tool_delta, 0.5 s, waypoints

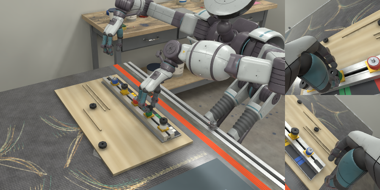R -145 626 1497, 0 100 0, -63 -1 -78, 41, tips 21 27 153, 34 88 155, 9 88 155. L 37 715 1099, -2 100 -3, 75 3 66, 23, tips 24 -37 153, 33 -81 154, 9 -81 153. Base. Camera 806, 0 52 86, 100 -1 0

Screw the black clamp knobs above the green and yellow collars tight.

R501500500500500500500t500500500i500500500 L498499500501503572482t497477492i499513496m500508498 B500500500
